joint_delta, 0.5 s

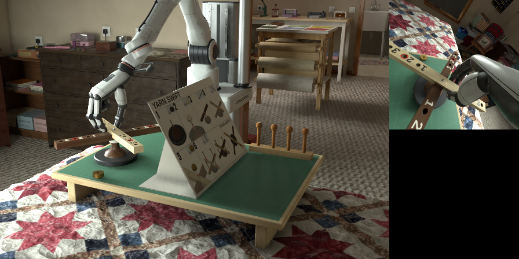R joints -1 29 97 -53 32 62, 755 -38 881, 3 1 -100, 84 -54 2, 26, tips 22 42 176, 34 89 178, 9 89 178, -15 61 79, -31 60 73. Torso joints 470. Base. Camera 1986 886 1348, -86 -41 -30, -43 90 0

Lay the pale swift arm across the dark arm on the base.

R498504493501503499485t505534488i497482494m499484494r500501499l501499500 B500500500
